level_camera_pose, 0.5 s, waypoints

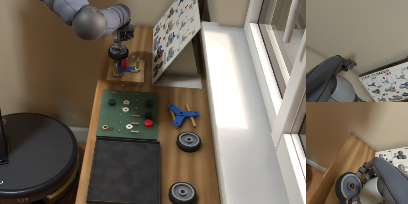R -58 966 1530, 0 100 0, 10 0 99, 36, tips 15 11 125, 15 80 126, 6 44 74, -10 40 66, -21 39 60. L 102 501 1656, 0 100 0, -97 0 -24, 96, tips 15 12 123, 21 -106 124, 4 -106 125, -13 -107 122, -28 -104 102. Camera 1815, 5 63 78, 100 -8 0
R486741633500600500510500599036t500500500i500500500m500500500r500500500l500500500 L525625664500600500403500476096t500500500i500500500m500500500r500500500l500500500

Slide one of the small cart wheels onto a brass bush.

R486742633500600500510500599032t500503500i500499500r500501500l500499500
